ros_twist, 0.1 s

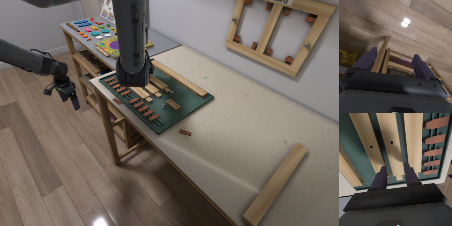R 329 48 870, 0 0 -100, -98 21 0, 45. L 61 270 694, 0 0 -100, 0 100 0, 94. Base. Camera -285 -567 1395, 61 38 -69, 58 -81 6

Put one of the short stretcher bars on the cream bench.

right_twist: {linear: {x: 0.008, y: 0.008, z: 0.001}, angular: {x: 0.00, y: 0.00, z: 0.00}}
right_gripper: {position: 0.045}
left_twist: {linear: {x: 0.000, y: 0.000, z: 0.000}, angular: {x: 0.00, y: 0.00, z: 0.00}}
left_gripper: {position: 0.094}
cmd_vel: {linear: {x: 0.000, y: 0.000}, angular: {z: 0.00}}
